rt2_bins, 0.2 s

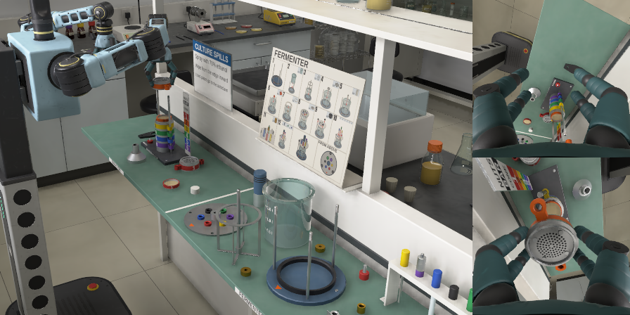R 485 89 291, 0 0 -100, -95 30 0, 59, tips 19 -37 130, 19 38 131, -19 38 131, -19 -37 131. L 358 327 310, 0 0 -100, 94 35 0, 60, tips 19 38 131, 19 -38 131, -19 -38 131, -19 38 131. Base. Camera -364 -1909 925, 46 79 -41, 86 -51 0

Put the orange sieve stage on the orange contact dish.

0 127 124 117 128 128 128 155 128 128 128 128 128 128 128 128 128 128 128 128 128 128 128 128 128 128 117 128 128 128 128 128 128 128 128 128 128 128 128 128 128 128
